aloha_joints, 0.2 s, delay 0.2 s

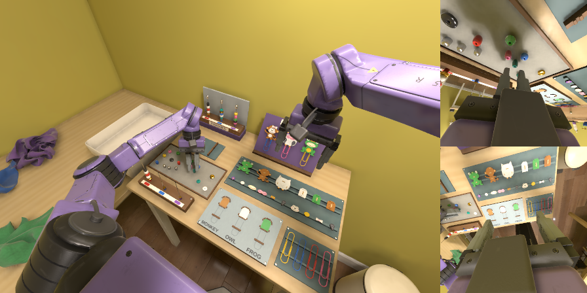R joints 134 1 57 77 113 93 -151, 488 38 287, 0 0 -100, 0 -100 0, 94. L joints 35 55 146 84 23 143 172, 449 374 35, -37 -22 -90, 52 -86 0, 19. Torso joints 770. Base. Camera 118 42 654, 57 36 -74, 53 -85 0
[0.610, 0.955, 2.551, 1.466, 0.409, 2.502, 3.006, 0.20, 2.339, 0.026, 1.002, 1.353, 1.976, 1.619, -2.633, 1.00, 0.770, 0.000, 0.000, 0.000]

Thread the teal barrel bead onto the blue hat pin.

[0.590, 0.932, 2.557, 1.438, 0.403, 2.464, 3.008, 0.20, 2.338, 0.025, 1.002, 1.352, 1.976, 1.619, -2.633, 1.00, 0.770, 0.000, 0.000, 0.000]
